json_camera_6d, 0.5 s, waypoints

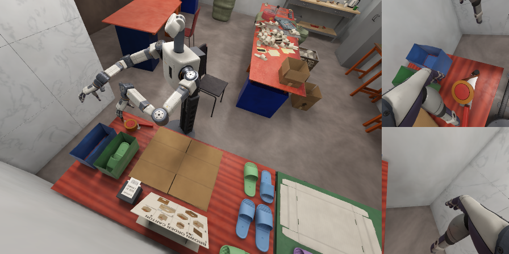R -787 -211 1148, -32 63 71, -85 15 -51, 96, tips 15 -13 123, 21 104 125, 4 106 125, -13 107 122, -28 104 102. L -509 -127 1151, 9 45 89, 80 -56 20, 96, tips 15 12 123, 21 -106 124, 4 -107 126, -13 -107 122, -28 -103 103. Base. Camera 1141, 11 -57 -81
{"right": {"position": [-0.787, -0.211, 1.148], "rotation": [0.425, 0.765, -0.483, -0.847, 0.148, -0.511], "gripper": 0.096, "thumb": [0.015, -0.013, 0.123], "index": [0.021, 0.104, 0.125], "middle": [0.004, 0.106, 0.125], "ring": [-0.013, 0.107, 0.122], "little": [-0.028, 0.104, 0.102]}, "left": {"position": [-0.509, -0.127, 1.151], "rotation": [-0.592, -0.695, 0.408, 0.801, -0.563, 0.204], "gripper": 0.096, "thumb": [0.015, 0.012, 0.123], "index": [0.021, -0.106, 0.124], "middle": [0.004, -0.107, 0.126], "ring": [-0.013, -0.107, 0.122], "little": [-0.028, -0.103, 0.103]}, "base": [0.000, 0.000, 0.000]}

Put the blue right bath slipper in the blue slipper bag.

{"right": {"position": [-0.785, -0.211, 1.147], "rotation": [0.425, 0.766, -0.483, -0.846, 0.147, -0.512], "gripper": 0.096, "thumb": [0.015, -0.013, 0.122], "index": [0.021, 0.106, 0.125], "middle": [0.004, 0.106, 0.125], "ring": [-0.013, 0.107, 0.122], "little": [-0.028, 0.104, 0.102]}, "left": {"position": [-0.508, -0.127, 1.151], "rotation": [-0.592, -0.695, 0.408, 0.801, -0.562, 0.204], "gripper": 0.096, "thumb": [0.015, 0.013, 0.123], "index": [0.021, -0.106, 0.124], "middle": [0.004, -0.107, 0.126], "ring": [-0.013, -0.107, 0.122], "little": [-0.028, -0.104, 0.102]}, "base": [-0.087, 0.121, 0.104]}
